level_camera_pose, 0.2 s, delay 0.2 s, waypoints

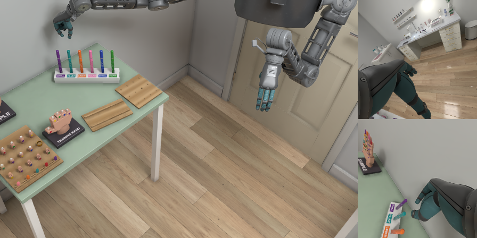R -417 1278 1553, 6 100 -1, -95 6 30, 10, tips 15 29 125, 15 64 126, 6 43 74, -10 40 66. L 392 1164 1124, 0 100 0, 19 0 98, 96, tips 15 12 123, 21 -106 124, 4 -106 125, -13 -107 122. Base. Camera 2301, 5 76 65, 100 -7 0
R396820638506600499405506530010t500500500i500500500m500500500r500500500 L598791531500600500519500598096t500500500i500500500m500500500r500500500 B500500500

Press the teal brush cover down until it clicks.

done
